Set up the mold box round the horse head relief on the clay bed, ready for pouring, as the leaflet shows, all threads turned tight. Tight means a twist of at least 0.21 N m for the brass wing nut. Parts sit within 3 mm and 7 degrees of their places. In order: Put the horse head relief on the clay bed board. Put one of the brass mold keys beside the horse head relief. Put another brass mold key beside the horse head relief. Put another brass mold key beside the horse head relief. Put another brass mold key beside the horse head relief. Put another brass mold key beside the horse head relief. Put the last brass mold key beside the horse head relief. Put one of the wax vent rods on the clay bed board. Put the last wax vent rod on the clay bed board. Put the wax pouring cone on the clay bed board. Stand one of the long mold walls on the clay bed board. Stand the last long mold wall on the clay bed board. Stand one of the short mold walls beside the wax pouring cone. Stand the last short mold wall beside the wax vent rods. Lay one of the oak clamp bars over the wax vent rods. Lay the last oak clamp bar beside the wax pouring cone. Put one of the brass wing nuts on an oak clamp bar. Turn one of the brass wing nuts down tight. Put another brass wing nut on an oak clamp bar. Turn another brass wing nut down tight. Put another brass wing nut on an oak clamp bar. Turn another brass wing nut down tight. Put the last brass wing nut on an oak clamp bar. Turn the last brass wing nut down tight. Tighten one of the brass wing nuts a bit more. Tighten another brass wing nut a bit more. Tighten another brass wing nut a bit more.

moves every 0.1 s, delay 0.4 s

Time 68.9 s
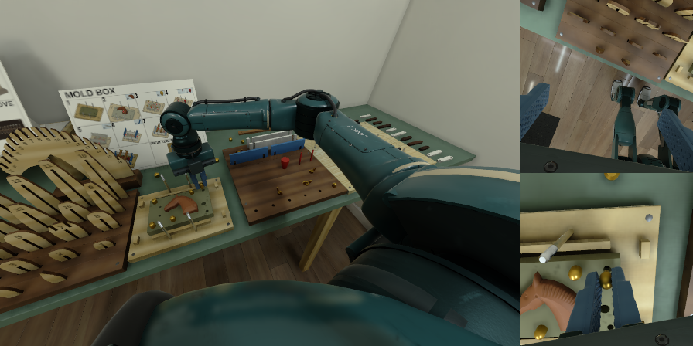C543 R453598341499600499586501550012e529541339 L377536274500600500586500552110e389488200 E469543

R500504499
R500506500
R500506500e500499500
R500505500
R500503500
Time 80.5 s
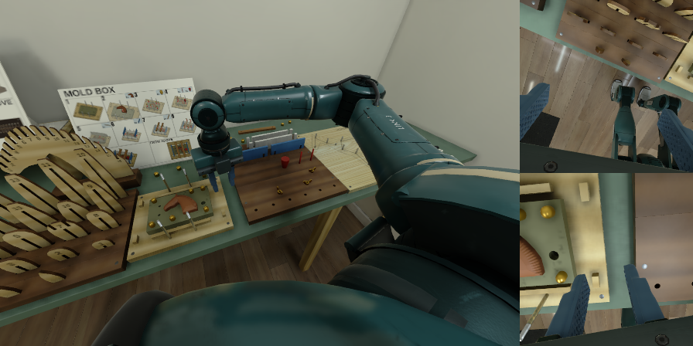C543 R476588333499600500588501548036e552534341 L377535274500600500586500552110e389488200 E469543

R549500536501503500500e536498485
R548499536500503500500
R549499536500503499500
R548499536500503499500
R547499535500503499500
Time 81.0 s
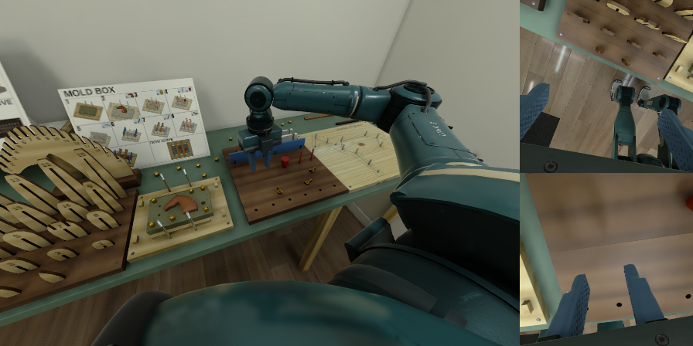C543 R499588351499600499591501542036e575536335 L377535274500600500586500552110e389488200 E469543

R544499533500503499500
R534503526500503499500
R522507517
R510505508
R503502502501500500500
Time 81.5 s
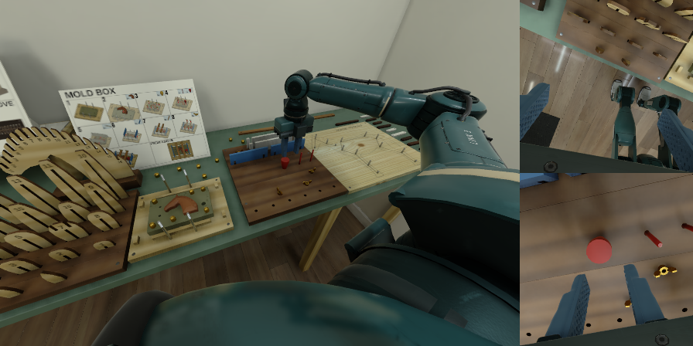C543 R526588372499600499593501537036e588537328 L377536274500600500586500552110e389488200 E469543

R500500500
hold
R499501500500500500494
R498510499
R498520498500500501500
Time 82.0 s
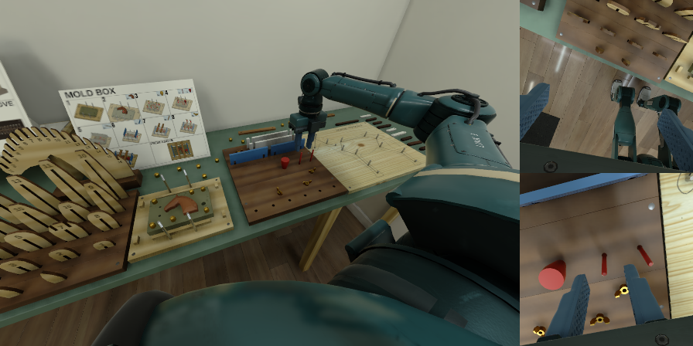C543 R537590380500600499594500535036e591538327 L377536274500600500586500552110e389488200 E469543

R498522498
R499517499
R500510500501500500500e501499500
hold
hold
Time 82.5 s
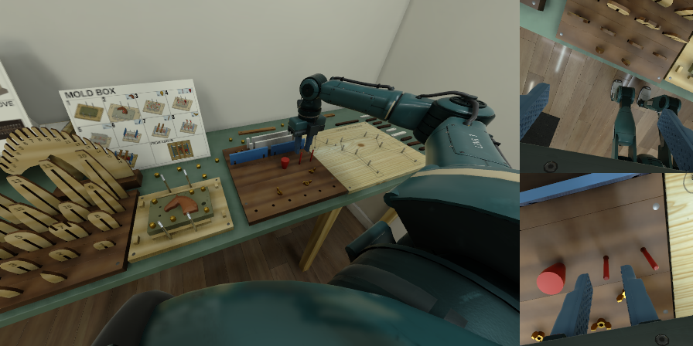C543 R537594379499600499594501535030e591539327 L377536274500600500586500552110e389488200 E469543

R500500499500500500470
hold
R500500500
hold
hold
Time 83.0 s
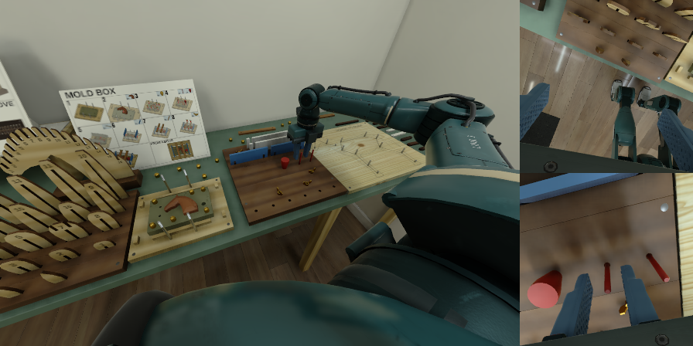C543 R536599379499600500594501535030e591540326 L377536274500600500586500552110e389488200 E469543

hold
hold
hold
R500492500
R499482500
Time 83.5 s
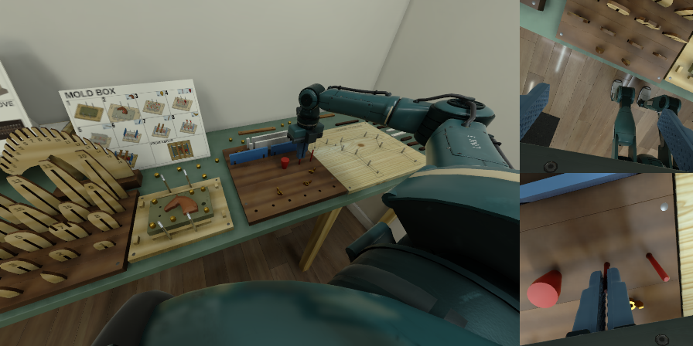C543 R536599379499600500594501535004e591540326 L377536274500600500586500552110e389488200 E469543

R495468498
R488459495
R471465486
R455477478e479491513
R445490474e474491515
R442496473
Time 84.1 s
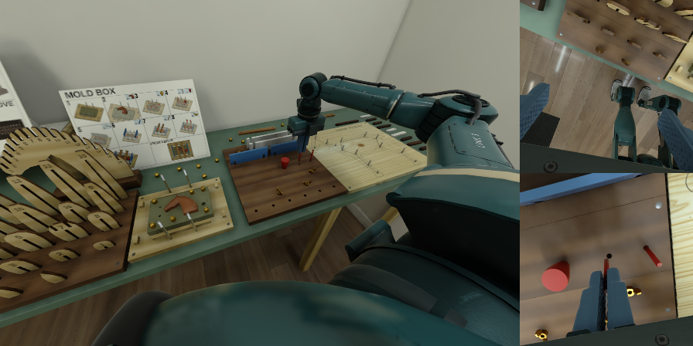C543 R535590379499600500594501535004e591538326 L377536274500600500586500552110e389488200 E469543

R441500472
R441501472
R441500472
R442500472e455496512
R442500472e454495509
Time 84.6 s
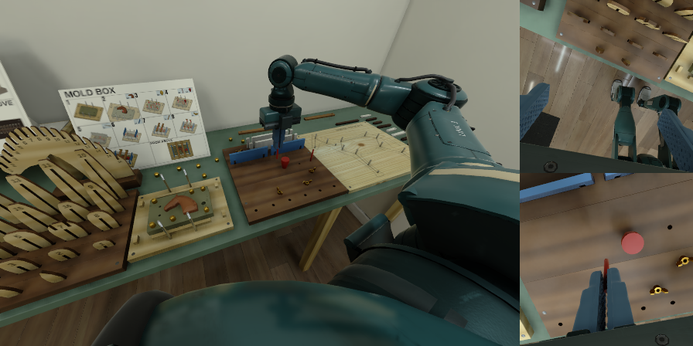C543 R513580368500600500594500535004e580533333 L377535274500600500586500552110e389488201 E469543

R442500473e451495506
R441500472
R441500472
R441500472
R441500472
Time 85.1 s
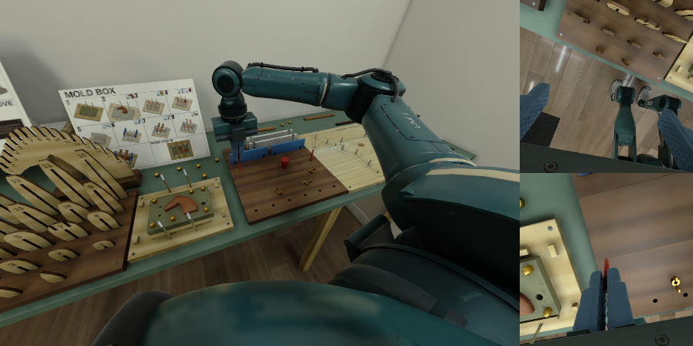C543 R479581351500600499594501535004e557532340 L377535274500600500586500552110e389488200 E469543

R441500472501500501500e445497485
R443501473e445495480
R447504475
R454509478500500501500
R471517486
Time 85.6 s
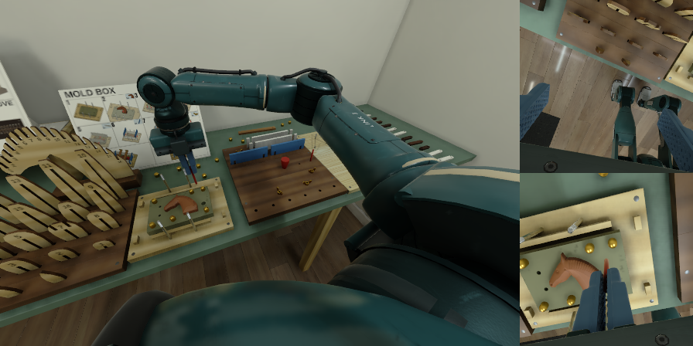C543 R448581336500600499594500535004e527532338 L377535274500600500586500552110e389488200 E469543

R487522495
R496516500
hold
hold
hold
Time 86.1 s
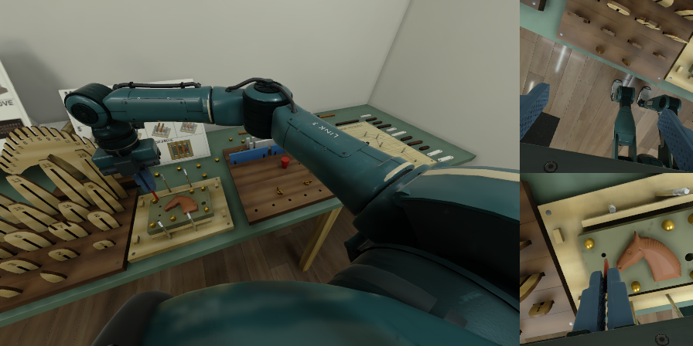C543 R426586325500600499594501535004e503533328 L377535274500600500586500552110e389488201 E469543

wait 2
R500503499
R500506498
R500507498
R500505499
R500504500
